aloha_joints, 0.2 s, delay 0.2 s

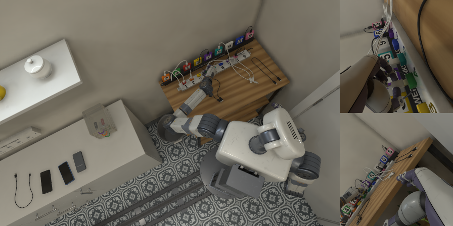R joints -14 16 -6 95 116 -49 -15, 416 -86 841, -3 100 2, 100 3 1, 96, tips 15 -12 123, 21 106 124, 4 106 125, -13 107 122, -28 104 102. L joints -8 42 -7 113 -11 -43 -14, 542 428 880, 51 72 -47, -83 56 -3, 3, tips 17 -34 105, 19 -60 108, 7 -45 63, -10 -43 56, -22 -41 51. Torso joints 722. Base. Camera -201 157 2256, 23 25 -94, 42 -90 -13
[-0.135, 0.734, -0.122, 1.973, -0.199, -0.753, -0.245, 0.04, 0.017, -0.034, 0.105, 0.019, -0.060, 0.108, 0.007, -0.045, 0.063, -0.010, -0.043, 0.056, -0.022, -0.041, 0.051, -0.244, 0.278, -0.100, 1.656, 2.018, -0.861, -0.270, 1.00, 0.015, -0.012, 0.123, 0.021, 0.106, 0.124, 0.004, 0.106, 0.125, -0.013, 0.107, 0.122, -0.028, 0.104, 0.102, 0.722, 0.000, 0.000, 0.000]

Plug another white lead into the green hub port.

[-0.145, 0.721, -0.121, 1.946, -0.219, -0.725, -0.238, 0.00, 0.020, -0.049, 0.097, 0.022, -0.042, 0.097, 0.006, -0.045, 0.063, -0.010, -0.043, 0.057, -0.021, -0.041, 0.051, -0.243, 0.278, -0.102, 1.657, 2.016, -0.858, -0.268, 1.00, 0.015, -0.012, 0.123, 0.021, 0.106, 0.124, 0.004, 0.106, 0.125, -0.013, 0.107, 0.122, -0.028, 0.104, 0.102, 0.722, 0.000, 0.000, 0.000]
